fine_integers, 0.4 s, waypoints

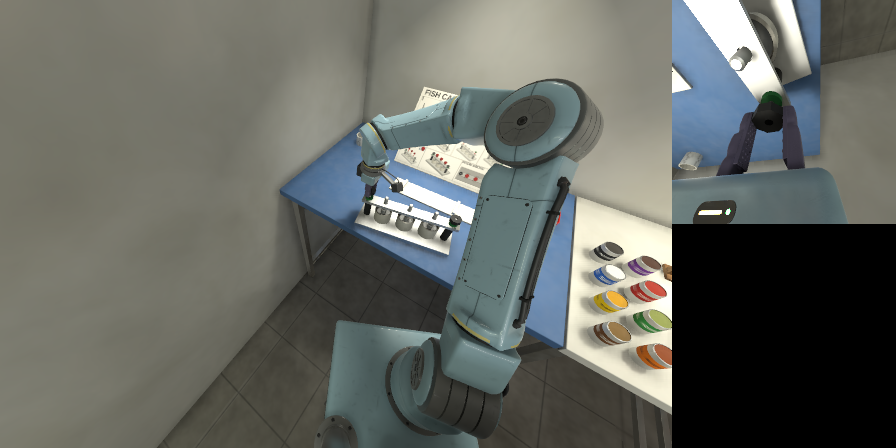R 541 159 134, 0 1 -100, -89 46 0, 31. Camera 14 194 637, 61 8 -79, 13 -99 0
54101,15862,13445,-16248,26769,144,3056

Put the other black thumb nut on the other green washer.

54039,15902,12393,-16254,26754,136,20
